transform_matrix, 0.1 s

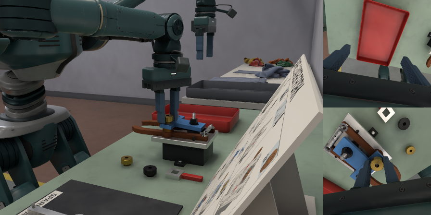R 463 -45 105, 0 0 -100, -52 -85 0, 27. L 458 299 231, 0 0 -100, 0 -100 0, 110. Base. Camera 727 -672 294, -40 89 -24, 91 40 -2
right matrix: 0.852 -0.524 -0.002 0.463 -0.524 -0.852 -0.001 -0.045 -0.001 0.002 -1.000 0.105; gripper: 0.027
left matrix: 1.000 0.002 0.001 0.458 0.002 -1.000 0.000 0.299 0.001 0.000 -1.000 0.231; gripper: 0.110
base: 0.000 0.000 0.000

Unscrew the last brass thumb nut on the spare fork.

right matrix: 0.999 -0.037 -0.005 0.463 -0.037 -0.999 -0.002 -0.045 -0.005 0.002 -1.000 0.105; gripper: 0.017
left matrix: 1.000 0.002 0.001 0.458 0.002 -1.000 0.001 0.299 0.001 -0.001 -1.000 0.231
